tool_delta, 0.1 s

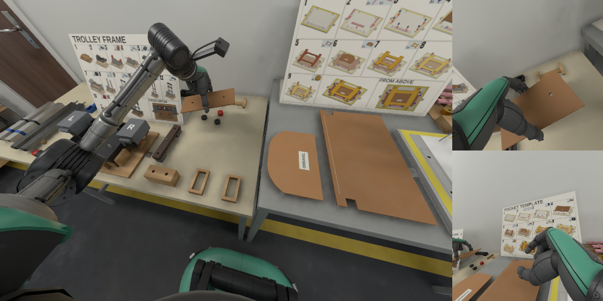R 404 200 196, -75 48 45, 24 -44 86, 17, tips 15 24 124, 15 69 126, 7 43 74, -10 40 66, -21 39 60. L -81 300 446, 12 99 -1, 1 -1 -100, 86, tips 15 2 126, 24 -98 126, 6 -98 126, -10 -42 56, -22 -42 51. Base. Head 14 40. Camera 1188, -5 80 60, 100 6 0

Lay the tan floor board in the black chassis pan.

R500500500500500500499t500500500i500500500m500500500l501500500 L456535482499501497485t501484502i499510502m500506500r500500500l501500500 B500500500
